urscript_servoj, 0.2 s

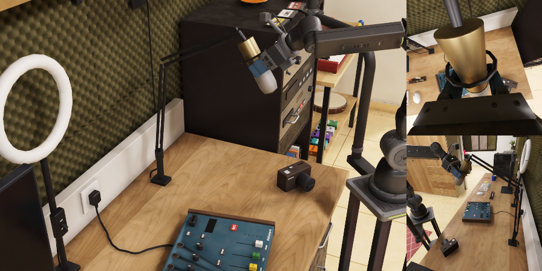R joints 20 -15 111 -29 44 42, 329 -229 1257, 49 -54 -68, -74 -67 -1, 50. Camera 903 996 1817, -27 -82 -50, -95 32 -2
servoj([0.3458, -0.2612, 1.9444, -0.5082, 0.7679, 0.7327])
rq_move(120)

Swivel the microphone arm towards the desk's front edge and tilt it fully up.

servoj([0.3994, -0.2499, 1.8578, -0.3901, 0.8257, 0.5645])
rq_move(134)
